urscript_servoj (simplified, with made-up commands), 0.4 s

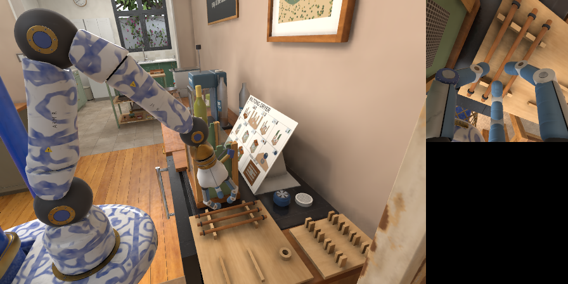R joints -10 8 -6 132 3 25 93, 444 35 85, 26 3 -96, -1 -100 -4, 26, tips 0 -21 146, 18 10 146, -18 11 147. Torso joints 537. Base. Camera 303 -470 539, 21 87 -44, 96 -27 -6
servoj([-0.1763, 0.1371, -0.0973, 2.2996, 0.0558, 0.4400, 1.6190])
rq_move(208)
set_thumb([0.000, -0.021, 0.146])
set_index([0.018, 0.010, 0.146])
set_middle([-0.018, 0.011, 0.147])
set_torso([0.537])
set_base([0.000, 0.000, 0.0000])

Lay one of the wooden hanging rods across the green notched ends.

servoj([-0.1834, 0.2264, -0.0946, 2.2062, 0.0511, 0.5393, 1.6361])
rq_move(209)
set_index([0.019, 0.010, 0.146])
set_base([0.000, 0.000, -0.0001])
